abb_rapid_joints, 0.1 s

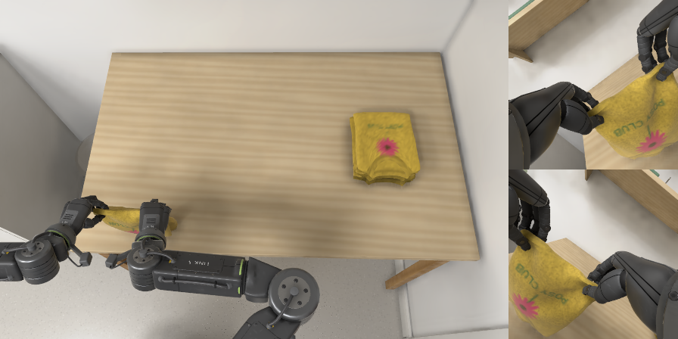R joints 85 43 -91 131 27 -78 93, 506 -63 1017, 33 17 -93, 94 4 34, 3, tips 15 32 104, 19 48 107, 4 47 105, -12 41 103, -23 41 92. L joints 85 44 -90 130 28 -77 93, 506 64 1016, 33 -17 -93, -94 5 -34, 3, tips 16 -33 103, 22 -48 106, 2 -48 105, -11 -43 103, -23 -44 92. Torso joints 714. Base. Camera 221 -361 1952, 40 6 -91, 6 -100 -4
T_ROB_R: MoveAbsJ [85.1,43.3,-90.7,130.6,27.4,-78.0,93.2], vmax, fine, tool0;
T_ROB_R: g_MoveTo 3.2;
T_ROB_R: Set_thumb [15.2,31.7,104.3];
T_ROB_R: Set_index [18.6,48.1,106.7];
T_ROB_R: Set_middle [3.8,46.8,105.2];
T_ROB_R: Set_ring [-11.5,41.5,103.3];
T_ROB_R: Set_little [-23.3,41.0,91.7];
T_ROB_L: MoveAbsJ [85.0,43.6,-90.4,130.5,27.8,-77.4,92.5], vmax, fine, tool0;
T_ROB_L: g_MoveTo 2.8;
T_ROB_L: Set_thumb [16.4,-32.9,103.4];
T_ROB_L: Set_index [22.3,-48.3,105.6];
T_ROB_L: Set_middle [2.4,-48.3,105.0];
T_ROB_L: Set_ring [-11.2,-43.4,102.8];
T_ROB_L: Set_little [-23.3,-44.1,91.7];
Set_torso [713.8];
Set_base [0.0,0.0,0.0];

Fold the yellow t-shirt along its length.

T_ROB_R: MoveAbsJ [89.9,43.6,-91.9,134.3,32.4,-80.5,95.4], vmax, fine, tool0;
T_ROB_R: g_MoveTo 0.0;
T_ROB_R: Set_thumb [17.1,64.7,86.1];
T_ROB_R: Set_index [15.6,25.1,95.7];
T_ROB_R: Set_middle [4.0,37.7,100.1];
T_ROB_R: Set_ring [-10.4,40.0,102.4];
T_ROB_R: Set_little [-23.2,40.9,91.8];
T_ROB_L: MoveAbsJ [90.9,44.0,-92.9,134.3,32.9,-79.3,95.8], vmax, fine, tool0;
T_ROB_L: g_MoveTo 0.0;
T_ROB_L: Set_thumb [17.3,-61.5,87.8];
T_ROB_L: Set_index [16.6,-30.9,96.8];
T_ROB_L: Set_middle [3.5,-38.9,100.6];
T_ROB_L: Set_ring [-10.2,-41.6,101.8];
T_ROB_L: Set_little [-23.3,-43.3,91.7];
Set_base [0.1,0.0,0.0];
